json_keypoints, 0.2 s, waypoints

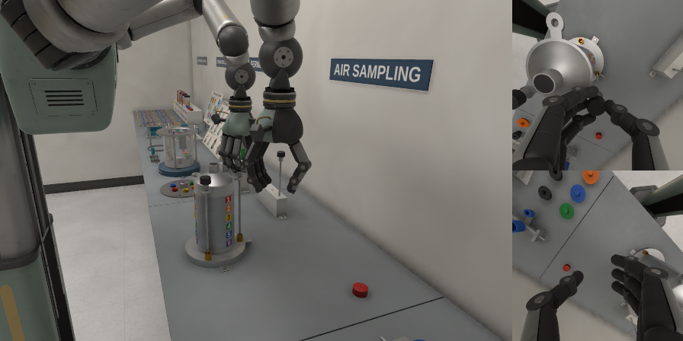R 411 -261 296, 1 0 -100, -70 71 -1, 42, tips 0 -31 145, 23 29 147, 0 29 147, -23 28 146. L 421 0 252, 0 0 -100, 87 49 0, 21, tips 0 18 144, 23 -8 144, 0 -21 147, -23 -8 144. Base. Camera 152 -817 527, 34 88 -32, 93 -36 2
{"right": {"points": [409.9, -260.9, 416.0, 432.7, -283.2, 296.2, 389.2, -239.2, 295.8], "thumb": [0.0, -30.7, 144.9], "index": [23.0, 28.5, 146.8], "middle": [0.0, 28.9, 146.7], "ring": [-23.0, 28.4, 146.4]}, "left": {"points": [421.1, -0.5, 371.6, 438.8, 9.6, 251.5, 403.0, -10.4, 251.6], "thumb": [0.0, 18.1, 144.4], "index": [23.0, -8.0, 144.0], "middle": [0.0, -20.6, 147.0], "ring": [-23.0, -8.5, 143.8]}, "base": [0.0, 0.0, 0.000]}

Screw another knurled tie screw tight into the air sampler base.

{"right": {"points": [409.6, -261.7, 415.8, 432.6, -284.0, 296.0, 388.8, -239.7, 295.6], "thumb": [0.0, -30.9, 144.9], "index": [23.0, 28.9, 146.9], "middle": [0.0, 28.7, 147.1], "ring": [-23.0, 28.6, 146.4]}, "left": {"points": [419.5, -3.0, 371.9, 432.3, -2.5, 251.9, 406.4, -2.7, 251.9], "thumb": [0.0, 4.4, 139.3], "index": [23.0, -8.8, 144.4], "middle": [0.0, -6.2, 142.6], "ring": [-23.0, -8.9, 144.0]}, "base": [0.1, -0.1, 0.000]}
